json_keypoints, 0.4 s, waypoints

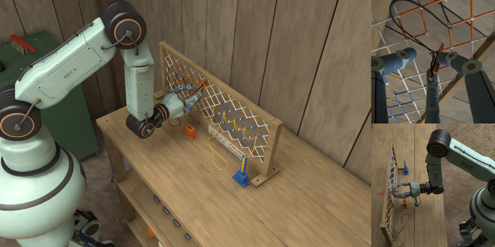R 552 -66 994, 99 11 -2, 2 1 100, 30, tips 0 -35 147, 14 6 148, -16 7 149. Base. Camera -58 -832 1742, 44 59 -68, 80 -60 -1
{"arm": {"points": [432.7, -79.8, 997.4, 551.3, -66.6, 969.6, 552.5, -66.2, 1019.2], "thumb": [0.0, -35.5, 146.7], "index": [14.2, 6.1, 148.2], "middle": [-15.8, 7.3, 148.5]}, "base": [0.0, 0.0, 0.000]}

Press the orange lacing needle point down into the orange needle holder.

{"arm": {"points": [366.0, -100.0, 1024.5, 479.8, -84.6, 985.5, 485.7, -81.4, 1019.8], "thumb": [0.0, -35.6, 146.7], "index": [7.2, 4.7, 145.2], "middle": [-9.0, 5.5, 145.9]}, "base": [0.0, -0.2, 0.000]}
